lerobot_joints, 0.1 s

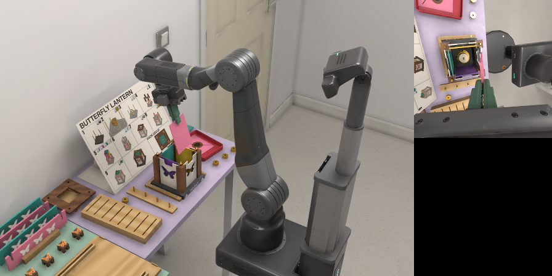R joints 4 23 77 -2 97 86, 462 -98 302, -29 -1 -96, -96 0 29, 2. Torso joints 489. Base. Camera -444 1200 1378, 42 -69 -59, -85 -52 1
{"j1.pos": 3.7, "j2.pos": 23.1, "j3.pos": 76.5, "j4.pos": -1.7, "j5.pos": 96.9, "j6.pos": 86.4, "grip.pos": 2, "t1.pos": 488.9, "forward.pos": 0.0, "left.pos": 0.0, "turn_left.pos": 0.0}

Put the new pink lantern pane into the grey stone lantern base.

{"j1.pos": 5.2, "j2.pos": 25.1, "j3.pos": 79.1, "j4.pos": -2.7, "j5.pos": 93.2, "j6.pos": 85.4, "grip.pos": 0, "t1.pos": 489.0, "forward.pos": -0.1, "left.pos": -0.1, "turn_left.pos": 0.0}
